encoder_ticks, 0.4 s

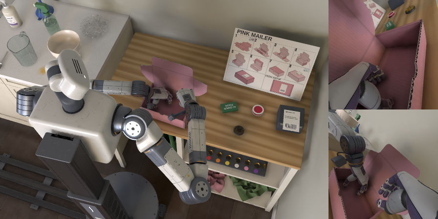R joints -41 45 31 135 75 -44 -24, 379 -307 988, 33 19 -93, 79 49 38, 10, tips 15 34 125, 21 60 125, 4 59 125, -12 60 122, -28 62 110. L joints 47 2 -85 83 27 -55 34, 440 -185 818, 1 0 -100, -61 80 -1, 53, tips 15 -13 124, 21 -81 126, 4 -80 126, -12 -81 121, -27 -83 109. Torso joints 769. Base. Camera -504 -559 2399, 49 19 -85, 26 -96 -7
1587,2562,2398,3585,2897,1544,1773,10,15,34,125,21,60,125,4,59,125,-12,60,122,-28,62,110,2577,2074,1086,2997,2353,1418,2431,53,15,-13,124,21,-81,126,4,-80,126,-12,-81,121,-27,-83,109,769,0,0,2048

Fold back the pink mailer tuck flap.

1670,2692,2398,3579,2919,1446,1916,10,15,34,125,21,60,125,4,59,125,-12,60,122,-28,62,110,2571,2069,1080,2976,2352,1428,2428,37,18,-18,124,21,-81,125,5,-82,126,-13,-81,121,-28,-83,109,769,0,0,2048
